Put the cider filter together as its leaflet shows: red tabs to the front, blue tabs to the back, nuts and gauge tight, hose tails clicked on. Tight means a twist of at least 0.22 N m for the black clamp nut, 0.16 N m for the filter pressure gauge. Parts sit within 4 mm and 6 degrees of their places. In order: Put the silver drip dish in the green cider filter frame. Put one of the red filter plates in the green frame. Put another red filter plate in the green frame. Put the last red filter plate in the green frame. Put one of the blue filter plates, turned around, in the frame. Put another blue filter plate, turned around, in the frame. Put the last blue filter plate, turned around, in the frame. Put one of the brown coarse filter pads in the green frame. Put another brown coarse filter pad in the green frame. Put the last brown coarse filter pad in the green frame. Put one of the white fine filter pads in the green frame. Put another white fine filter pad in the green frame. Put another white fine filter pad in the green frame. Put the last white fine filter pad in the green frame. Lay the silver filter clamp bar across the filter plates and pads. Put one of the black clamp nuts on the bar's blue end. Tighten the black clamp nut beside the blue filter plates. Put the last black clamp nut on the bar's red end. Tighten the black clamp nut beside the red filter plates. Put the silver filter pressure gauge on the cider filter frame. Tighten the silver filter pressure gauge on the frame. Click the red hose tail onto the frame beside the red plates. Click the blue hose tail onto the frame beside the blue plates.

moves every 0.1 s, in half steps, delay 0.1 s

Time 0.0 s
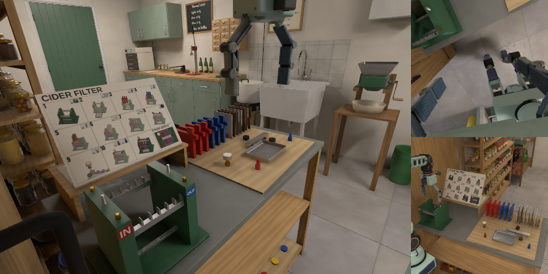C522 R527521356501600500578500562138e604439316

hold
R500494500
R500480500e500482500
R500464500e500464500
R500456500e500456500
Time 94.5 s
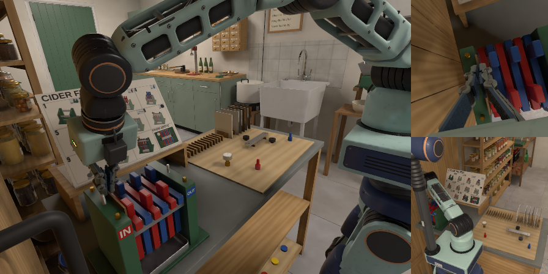C522 R445569349470590531569498572003e544478356

hold
hold
hold
hold
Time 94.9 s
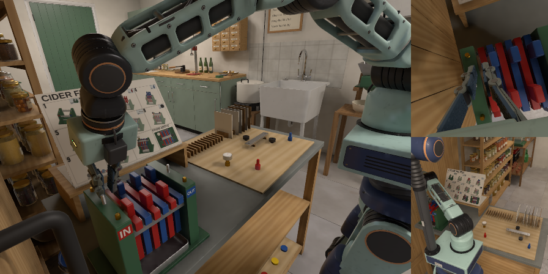C522 R445569349470590531569498572014e544478356

R500476500
R502454507
R519440540
R536444579
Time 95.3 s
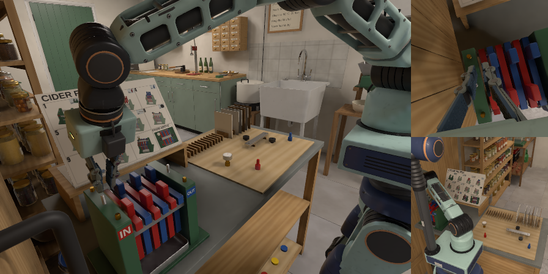C522 R446563350470590531569499572014e547472359

R546454607
R552470619500500500500
R555482624
R555488623500498500500
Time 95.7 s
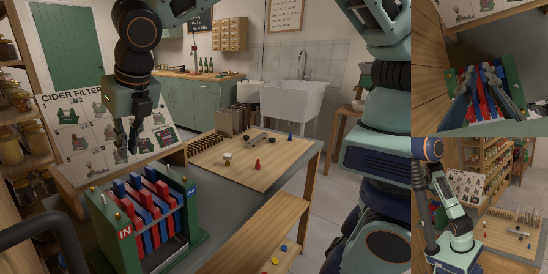C522 R456554374469590531569499572014e558454371

R557496625
R557500625
R556502627503500499500
R555504624
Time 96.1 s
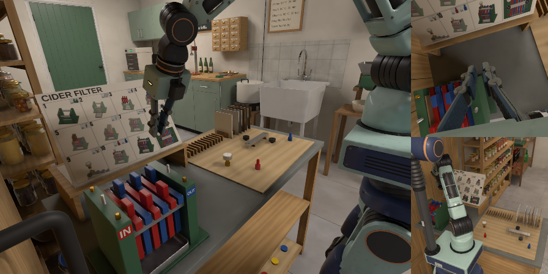C522 R468553401468590530568500573014e567444382

R555504623
R556504627500500500500
R555504624
R555504624502500501500
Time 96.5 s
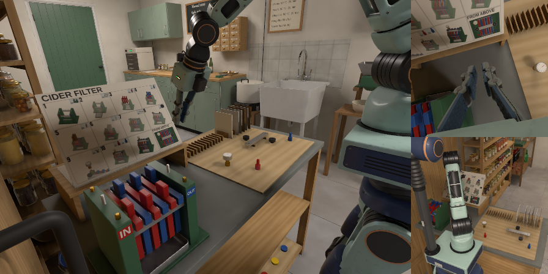C522 R481554428467589531568500574014e574440393

R555504624
R555502624
R557504625500500500500
R558504628
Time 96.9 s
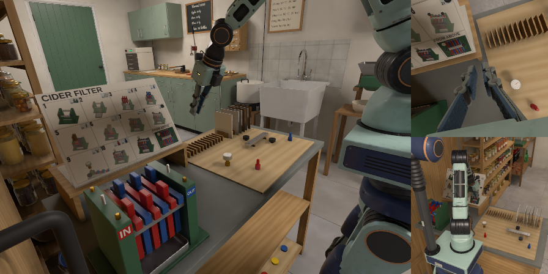C522 R493555456467589531568499574014e580439406

R555504624502498501500
R556504627
R557504625
R558504628
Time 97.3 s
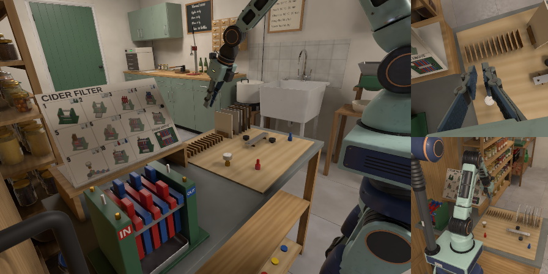C522 R505556483466589531567499574014e586442422

R556504627501500503500
R557504625
R557504625
R557504625502498501500
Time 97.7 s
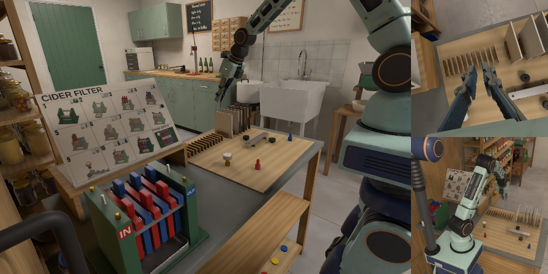C522 R518557510466589531567500575014e594448438

R554508620
R555510618
R550516613
R549520610501500503500
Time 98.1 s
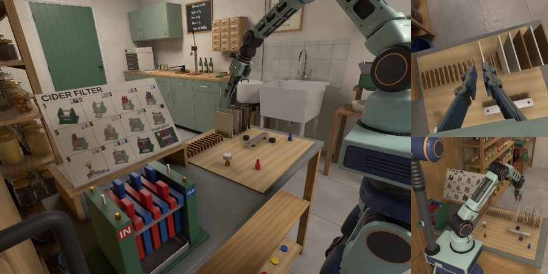C522 R529559536465589531566500575014e601460453

R546528601
R544536594
R531550573
R522560551
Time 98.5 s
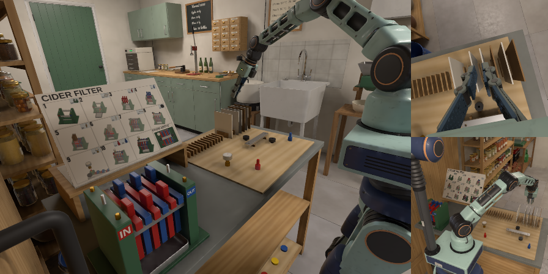C522 R539566558464588530566501576014e604476465

R510562526
R501558509
R498552499
R499542497502500501500
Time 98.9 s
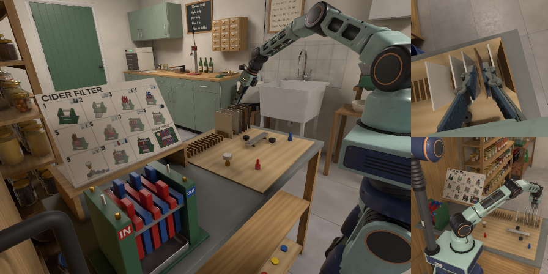C522 R541579563464588530566501576014e604485469

R501526498
R500508500
hold
hold
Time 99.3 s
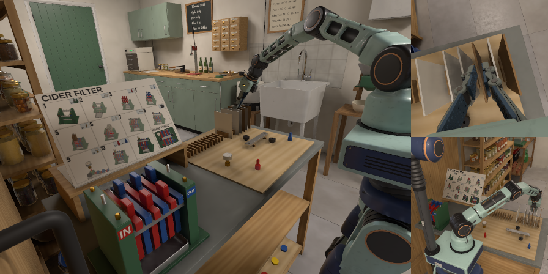C522 R541583563464588531565500576014e604487470

R500498500500500500486
hold
R500500500
hold
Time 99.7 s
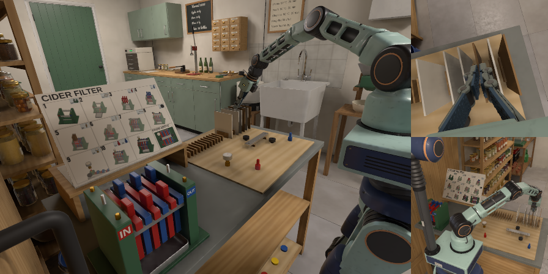C522 R541583563464588531565500576003e604487469

hold
hold
hold
hold
R500478500
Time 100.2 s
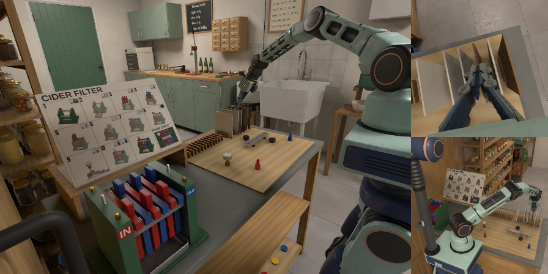C522 R541583563464588531565500576003e604487469

R500454500e508480494
R502430501
R506418502
R508392501
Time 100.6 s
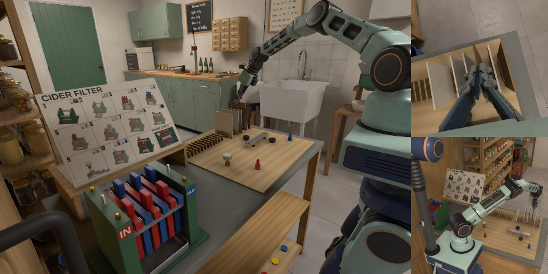C522 R542569563464588531566500576003e606480467

R510376495
R505372478501500503500
R494380458
R481396435502500501500
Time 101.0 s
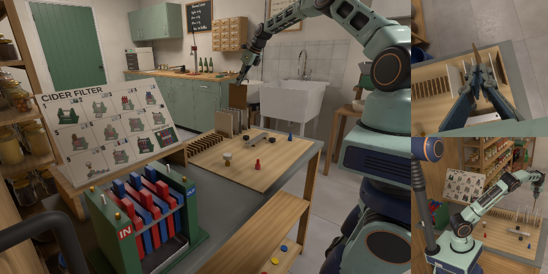C522 R543543558463587532566500575003e608466459

R469410413502498501500
R459436397
R453454391
R447470384499500502500
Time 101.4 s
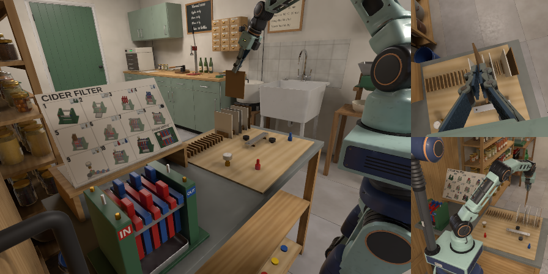C522 R534527537462586534565499576003e608448442

R444480379
R445482377
R444484379500498500500
R445484382
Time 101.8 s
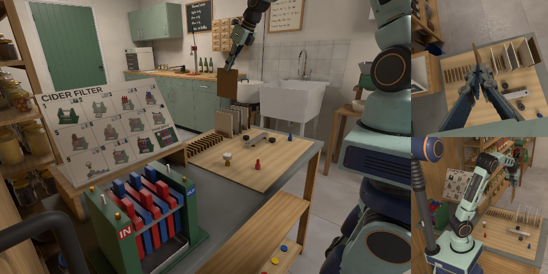C522 R522523511461585535565499576003e606437424

R447484382499500502500
R444482379
R444482379
R445484382500498500500
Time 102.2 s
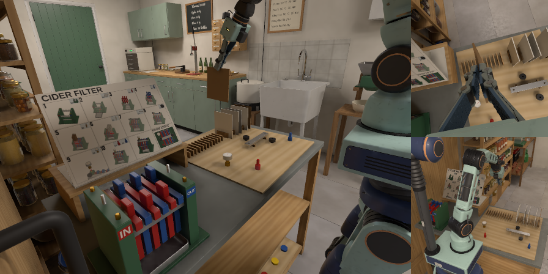C522 R510519485461585535566499575003e604432409

R446484380499498502500
R446484380
R445484382
R444484379499500502500
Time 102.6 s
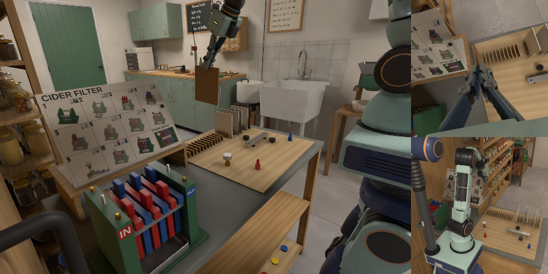C522 R498516459460585535565499576003e603430400

R445484382
R448488381
R450494386500498500500e478502497
R454498389501498503500
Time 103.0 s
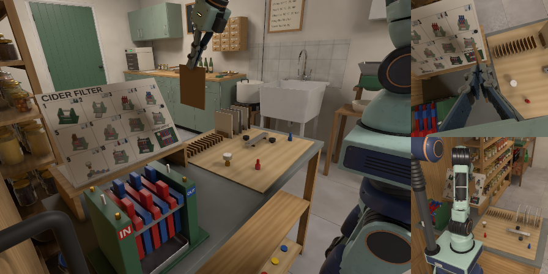C522 R487513433459584536565499576003e599430397

R457500392
R459502392
R460506395
R461510397
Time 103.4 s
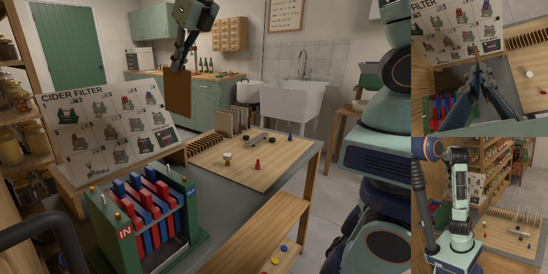C522 R478513409459583536565499576003e591432395

R464512401501500503500
R466512403
R468514404
R471518407
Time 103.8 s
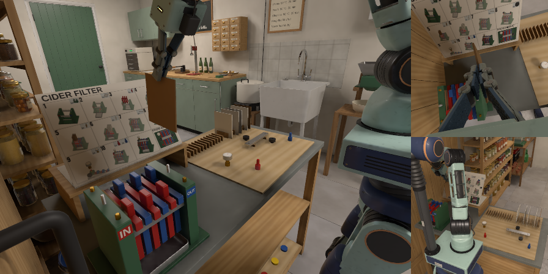C522 R470516388458583537565499576003e580437391

R470520409501498503500
R472518411
R472518411e447536468
R470520409e444540463
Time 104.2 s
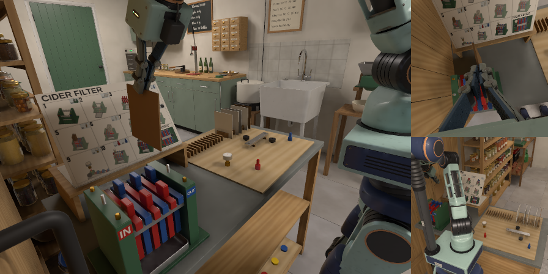C522 R464520368457582538565499576003e568443384

R470520411e449542456
R473522412501498503500e454542452
R475528419
R483538442
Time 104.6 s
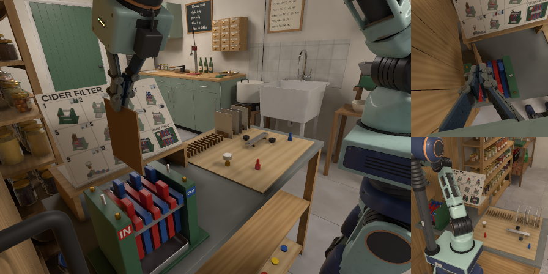C522 R458525349457582538565498576003e558453374

R490542472
R496528492
hold
hold
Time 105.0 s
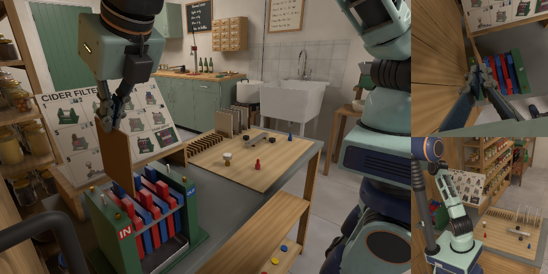C522 R456531346456581538565499576003e555456372

hold
R500500500500502500500
R500502500502502501500
R500510500
R500516500
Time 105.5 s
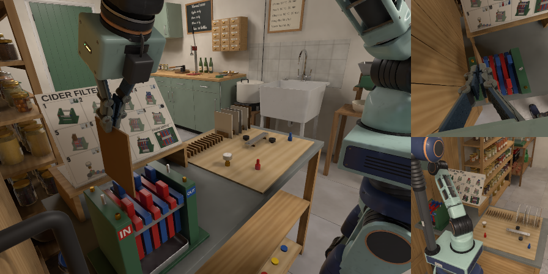C522 R457531346456581539565499576003e555457371

R500522500
R500526500500502500500
R497526497500506500500
R495524496500510500500
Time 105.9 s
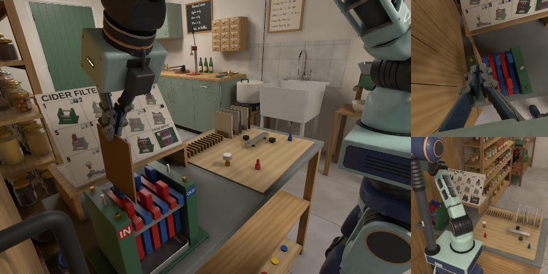C522 R457537345457581540566499575003e553459370

R498522499500510500500
R500520500500506500500
R502518501
R502520501
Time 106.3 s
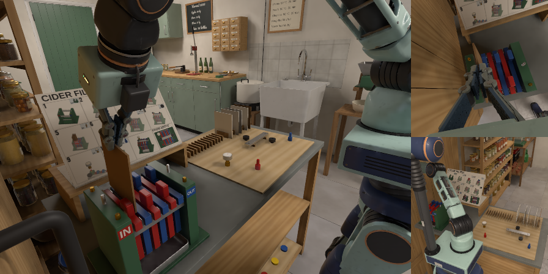C522 R456541345460581542570498571003e551462368

R505520497
R506518495
R503518499498498499500
R499520502497498497500
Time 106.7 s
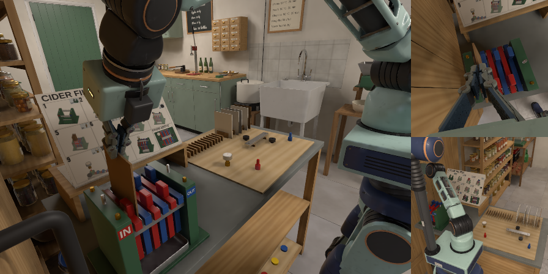C522 R457545345459581542570498571003e551462368

R493522508494500494500
R489524509490500491500
R491516508
R497504501497500497500
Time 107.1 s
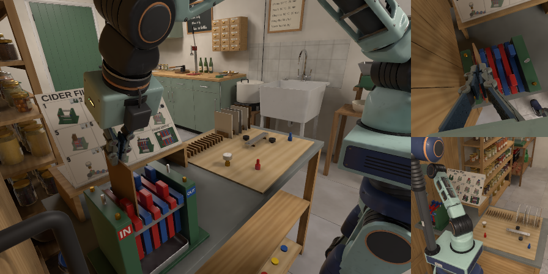C522 R455550347463585538570498572003e548465370

hold
hold
hold
hold
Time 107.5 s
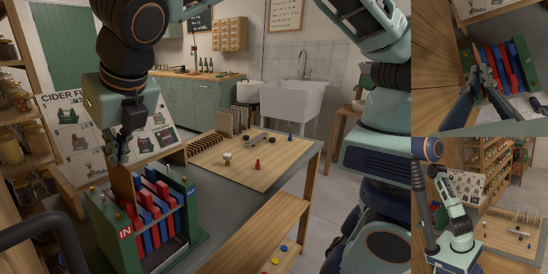C522 R455550347463585538570498572003e548465370

hold
R503502499
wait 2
R501500498
hold
R498508499497500497500
